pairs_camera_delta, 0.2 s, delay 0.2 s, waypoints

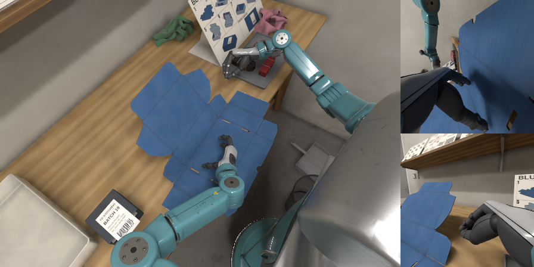R 106 -222 891, -48 81 34, -86 -51 0, 0, tips 13 43 122, 22 50 125, 4 50 125. L 48 69 826, -55 -9 83, -58 76 -30, 93, tips 17 9 123, 27 -92 128, 4 -106 125. Base. Camera 1628, -8 -49 -87

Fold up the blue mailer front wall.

R: position x=+30 y=+11 z=-10 rotation rx=+7.8 ry=-4.9 rz=-3.1 grip=+1 thumb thumb_x=+1 thumb_y=+1 thumb_z=+0 index index_x=-1 index_y=-2 index_z=+0 middle middle_x=+0 middle_y=-1 middle_z=-1 | L: position x=+1 y=-1 z=+0 rotation rx=-2.9 ry=+3.7 rz=-2.4 grip=+3 thumb thumb_x=-1 thumb_y=+3 thumb_z=+0 index index_x=-6 index_y=-14 index_z=-3 middle middle_x=+0 middle_y=+1 middle_z=+0 | base forward=-1 left=+0 turn_left=+0.0
